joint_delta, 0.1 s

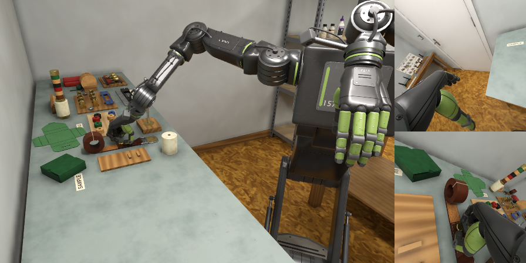R joints 64 117 -104 95 51 -44 94, 141 -740 869, -1 0 -100, 4 -100 0, 11, tips 17 29 106, 17 65 108, 7 43 74, -10 40 66, -21 39 60. L joints 115 8 -86 102 79 -95 93, 421 -65 1149, 0 0 -100, -100 0 0, 96, tips 15 12 123, 21 -106 124, 4 -106 125, -13 -107 122, -28 -104 102. Torso joints 431. Base. Camera 941 -174 1400, -85 -28 -45, -32 95 1

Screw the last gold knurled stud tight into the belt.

R501495496495499503503494t500504500i500495500m500500500r500500500l500500500 B500500500
